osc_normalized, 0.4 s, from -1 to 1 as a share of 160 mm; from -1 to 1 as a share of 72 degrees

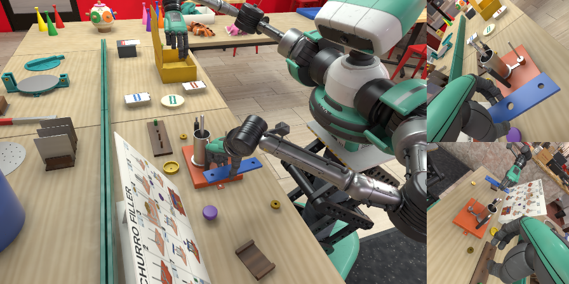R 532 -361 317, -1 0 -100, 4 100 0, 25, tips 15 27 124, 24 67 126, 6 68 125, -10 40 66, -21 39 60. L 516 102 163, 0 0 -100, -13 99 0, 34, tips 15 -22 124, 24 -71 125, 6 -71 125, -10 -43 56, -22 -42 51. Base. Camera 736 607 690, -26 -74 -62, -95 30 4

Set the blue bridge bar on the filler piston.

[0.000, 0.000, 0.000, 0.000, 0.000, 0.000, 0.46, 0.000, 0.000, 0.000, 0.000, 0.000, 0.000, 0.000, 0.000, 0.000, 0.000, 0.000, 0.000, 0.000, 0.000, 0.000, 0.036, -0.418, 0.280, 0.003, 0.001, 0.441, 0.59, 0.000, 0.000, 0.000, 0.000, 0.000, 0.000, 0.000, 0.000, 0.000, 0.000, 0.000, 0.000, 0.000, 0.000, 0.000, 0.000, 0.000, 0.000]
